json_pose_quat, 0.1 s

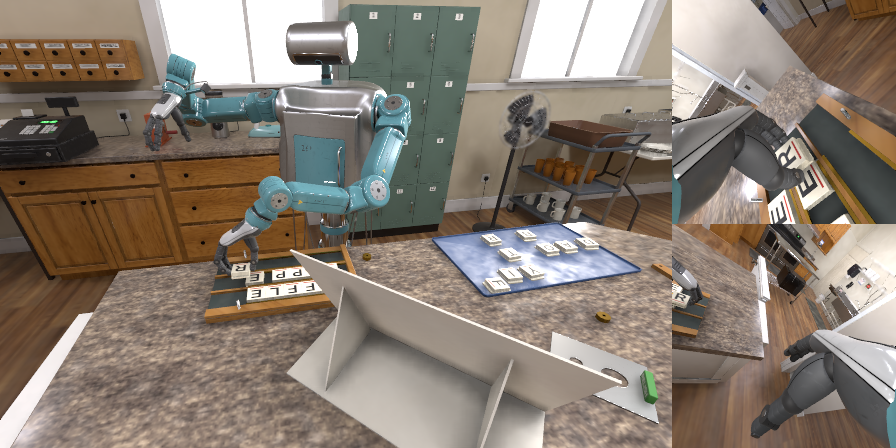R 421 -342 314, 0 0 -100, 100 0 0, 96, tips 15 -12 123, 21 106 124, 4 106 125. L 585 9 65, 9 5 -99, -56 83 -2, 40, tips 15 -18 125, 21 -73 125, 4 -73 125. Base. Camera 1064 506 542, -80 -37 -48, -42 91 -1
{"right": {"position": [0.421, -0.342, 0.314], "rotation": [0.001, 0.707, 0.707, 0.000], "gripper": 0.096, "thumb": [0.015, -0.012, 0.123], "index": [0.021, 0.106, 0.124], "middle": [0.004, 0.106, 0.125]}, "left": {"position": [0.585, 0.009, 0.065], "rotation": [0.052, -0.295, 0.954, 0.008], "gripper": 0.040, "thumb": [0.015, -0.018, 0.125], "index": [0.021, -0.073, 0.125], "middle": [0.004, -0.073, 0.125]}, "base": [0.000, 0.000, 0.000]}

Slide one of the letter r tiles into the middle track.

{"right": {"rotation": [0.001, 0.707, 0.707, 0.001]}, "left": {"position": [0.611, -0.021, 0.065], "rotation": [0.061, -0.299, 0.952, 0.007], "gripper": 0.025, "thumb": [0.016, -0.027, 0.123], "index": [0.021, -0.067, 0.124], "middle": [0.004, -0.070, 0.125]}}
